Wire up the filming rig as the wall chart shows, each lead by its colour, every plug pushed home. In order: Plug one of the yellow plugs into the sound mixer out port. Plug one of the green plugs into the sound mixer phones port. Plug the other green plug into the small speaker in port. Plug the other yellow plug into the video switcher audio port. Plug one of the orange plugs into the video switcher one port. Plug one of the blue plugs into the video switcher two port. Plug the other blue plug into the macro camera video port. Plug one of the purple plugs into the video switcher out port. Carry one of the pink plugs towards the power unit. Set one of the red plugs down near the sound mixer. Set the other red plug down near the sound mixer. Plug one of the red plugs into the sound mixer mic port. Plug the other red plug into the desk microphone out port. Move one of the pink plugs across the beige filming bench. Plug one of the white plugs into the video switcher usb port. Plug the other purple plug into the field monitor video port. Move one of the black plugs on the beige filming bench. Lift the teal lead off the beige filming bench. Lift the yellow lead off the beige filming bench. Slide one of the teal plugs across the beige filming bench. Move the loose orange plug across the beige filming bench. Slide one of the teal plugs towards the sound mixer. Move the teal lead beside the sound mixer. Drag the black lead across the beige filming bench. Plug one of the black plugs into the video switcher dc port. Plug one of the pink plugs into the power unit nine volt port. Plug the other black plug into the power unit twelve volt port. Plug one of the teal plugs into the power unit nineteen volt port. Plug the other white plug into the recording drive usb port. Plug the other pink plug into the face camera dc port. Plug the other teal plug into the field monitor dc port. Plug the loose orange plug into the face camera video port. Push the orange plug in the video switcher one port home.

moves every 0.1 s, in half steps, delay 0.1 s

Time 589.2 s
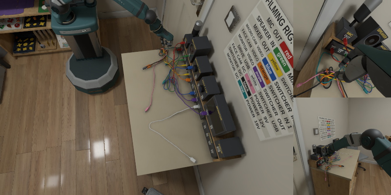C568 R543725440502600495597497476007t515531624i516563625m507543574e434642471

R543514549442428496500
R544522544441432493500
R543534534448442493500
R536544521465464493500
R526542506482484494500
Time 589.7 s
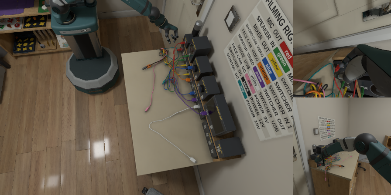C568 R555729451521585452592499539008t515530625i515563625m507544574e440647477

R513524501
hold
R499498502
R499500502500500500500
R502506501
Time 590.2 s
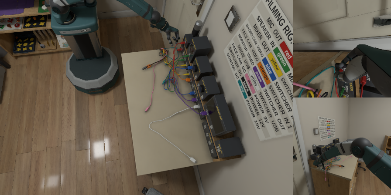C568 R559735451527581448589500546008t515530625i515563625m507544574e443651478

R503518499
R505530499
R506536497
R505534499
R501528498
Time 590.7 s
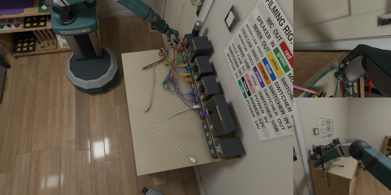C568 R560740451527581448589500546008t515530625i515563625m507544574e445655477

R500518500
hold
hold
hold
Rt500506500i500496500
